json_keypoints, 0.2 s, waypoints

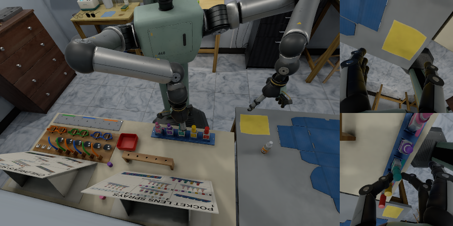R 438 -24 881, -4 0 -100, -99 -14 4, 13, tips 0 -14 144, 23 77 145, 0 16 146, -23 78 145. L 419 393 890, -1 0 -100, 4 -100 0, 126, tips 0 76 145, 23 -74 147, 0 -74 147, -23 -74 147. Base. Camera 872 -58 1557, -61 -1 -79, 14 98 -12
{"right": {"points": [443.4, -24.7, 1000.7, 454.4, -21.9, 880.1, 421.9, -26.4, 881.5], "thumb": [0.0, -14.3, 143.6], "index": [23.0, 77.4, 144.8], "middle": [0.0, 16.2, 146.0], "ring": [-23.0, 78.5, 144.5]}, "left": {"points": [419.3, 392.5, 1009.9, 421.8, 320.0, 889.6, 415.3, 465.9, 890.2], "thumb": [0.0, 75.7, 144.9], "index": [23.0, -74.0, 146.6], "middle": [0.0, -74.0, 146.6], "ring": [-23.0, -74.0, 146.5]}, "base": [0.0, 0.0, 0.000]}

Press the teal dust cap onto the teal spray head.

{"right": {"points": [443.2, -24.3, 997.2, 448.2, -22.4, 876.9, 428.3, -25.1, 877.7], "thumb": [0.0, 0.7, 136.6], "index": [23.0, 78.1, 144.3], "middle": [0.0, -8.8, 133.0], "ring": [-23.0, 77.5, 144.5]}, "left": {"points": [419.3, 392.4, 1009.8, 421.9, 319.9, 889.5, 415.3, 465.8, 890.1]}, "base": [0.2, -0.1, 0.000]}
